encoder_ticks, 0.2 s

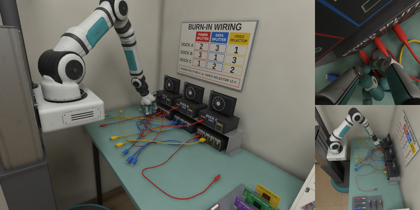R joints -26 45 111 79 -13 124, 606 210 825, 48 0 -88, -88 0 -48, 39, tips 0 28 100, 9 8 144, 16 22 108, -16 22 108, -7 8 144. Torso joints 713. Base. Camera -43 -704 1305, 56 75 -36, 81 -58 6
1750,2560,3316,2950,1905,3461,39,0,28,100,9,8,144,16,22,108,-16,22,108,-7,8,144,713,0,0,2048

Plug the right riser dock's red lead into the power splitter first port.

1751,2562,3305,2960,1904,3449,38,0,28,100,-11,1,134,16,22,108,-16,22,108,11,2,134,713,0,0,2048
